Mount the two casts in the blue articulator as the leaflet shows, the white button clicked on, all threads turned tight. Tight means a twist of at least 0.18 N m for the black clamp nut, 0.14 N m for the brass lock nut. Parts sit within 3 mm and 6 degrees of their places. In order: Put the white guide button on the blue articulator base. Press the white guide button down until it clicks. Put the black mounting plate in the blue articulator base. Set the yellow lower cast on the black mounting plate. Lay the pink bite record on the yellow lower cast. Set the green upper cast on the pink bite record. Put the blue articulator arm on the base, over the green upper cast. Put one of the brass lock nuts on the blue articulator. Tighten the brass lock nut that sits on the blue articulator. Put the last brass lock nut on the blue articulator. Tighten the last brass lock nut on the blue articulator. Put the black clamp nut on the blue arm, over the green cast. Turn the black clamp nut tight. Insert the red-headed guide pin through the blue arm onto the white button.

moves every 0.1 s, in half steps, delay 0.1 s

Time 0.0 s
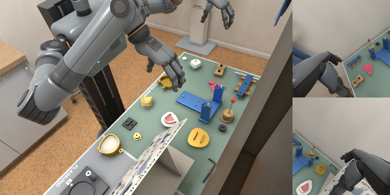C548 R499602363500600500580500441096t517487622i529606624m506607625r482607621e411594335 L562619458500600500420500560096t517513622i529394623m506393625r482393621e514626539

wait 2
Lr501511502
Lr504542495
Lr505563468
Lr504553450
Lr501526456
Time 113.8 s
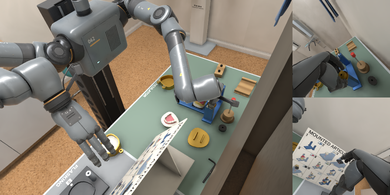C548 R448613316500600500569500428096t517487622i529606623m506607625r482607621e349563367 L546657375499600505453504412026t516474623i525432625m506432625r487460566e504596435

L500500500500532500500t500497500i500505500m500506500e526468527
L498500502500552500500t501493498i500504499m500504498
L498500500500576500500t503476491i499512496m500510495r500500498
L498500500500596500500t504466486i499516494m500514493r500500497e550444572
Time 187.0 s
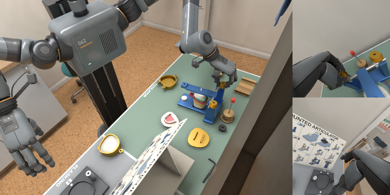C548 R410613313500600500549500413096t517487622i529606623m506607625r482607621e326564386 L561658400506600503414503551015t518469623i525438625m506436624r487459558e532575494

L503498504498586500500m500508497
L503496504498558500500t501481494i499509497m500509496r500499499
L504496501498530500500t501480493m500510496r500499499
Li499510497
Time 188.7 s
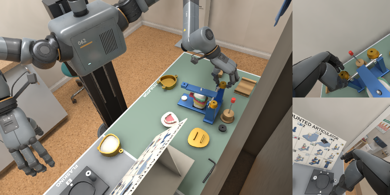C548 R410613313500600500549500413096t517487622i529606623m506607625r482607621e326563386 L562657401505600502410504544031t517477624i526429625m506428625r487459561e533578496

R498500500 L502500498502390500500r500500503
L502500500502388500500
L500502502502388500500e492512398
L502502502502388502500
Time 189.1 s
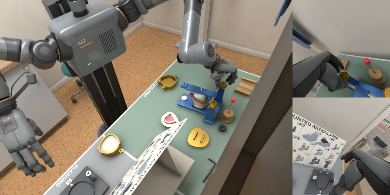C548 R410613313500600500549500413096t517487622i529606623m506607625r482607621e326563386 L562657400503600506408505462032t517477624i526429625m506429625r487460566e534578473

R502500500 L502502502500388502500e482516414
L501504504500394502500e470496415
L498500502502412500500e466486426
L498496500502432500500e470490442
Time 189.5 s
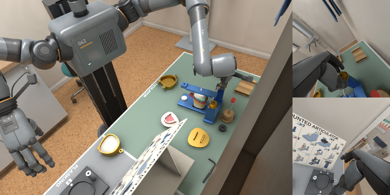C548 R410613313500600500549500413096t517487622i529606623m506607625r482607621e326564386 L563658401497600506466505406032t517477624i526429625m506429625r487460566e530580454

L500498500500440500500e478504457
R498500502 L500500502500444500500e469498452
L501502504500448502500e455490439
L500498500500458500500e456494443
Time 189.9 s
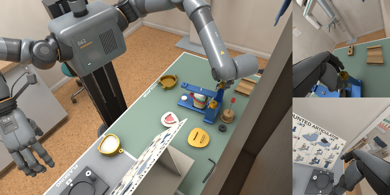C548 R410613313500600500549500413096t517487622i529606623m506607625r482607621e326564386 L563658401495600505515506401032t517477624i526429625m506429625r487460566e523579443

L498498498500478500500
hold
L500500502
R502498502
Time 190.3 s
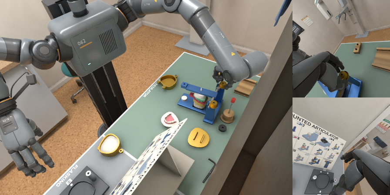C548 R409613312500600500549500413096t517487622i529606623m506607625r482607621e326563386 L563657400494600503534505406032t517477624i526429625m506429625r487460566e518578436

Lt500495500i500504500m500504500
L500500500500502500500t500494500i500505500m500505500
L500500500500506500500t500494500i500505500m500505500
L500500500500510500500t500495500i500505500m500505500
